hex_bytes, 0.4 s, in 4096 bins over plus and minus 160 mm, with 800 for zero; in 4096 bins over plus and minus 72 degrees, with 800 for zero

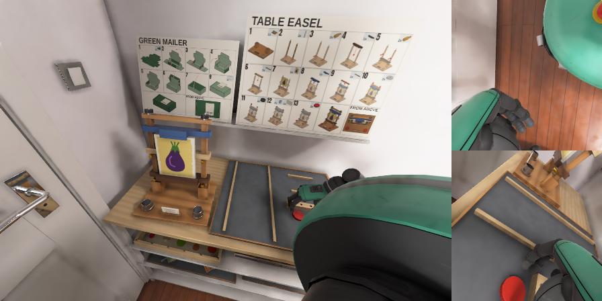R 331 528 360, 1 100 0, -96 1 29, 54, tips 15 12 124, 24 81 125, 7 81 125, -10 40 66, -21 40 59. L -273 960 -327, 27 72 -65, 50 -67 -54, 25, tips 15 -27 124, 21 -67 126, 4 -66 125, -12 -68 122, -27 -70 109. Base. Head -36 31. Camera 1359, 3 57 82, 100 -5 0

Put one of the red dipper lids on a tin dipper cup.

7F780984B800800800718800800800800800800800800800800800800800800800800800800800800800BCD800800800800800800800800800800800800800800800800800800800800
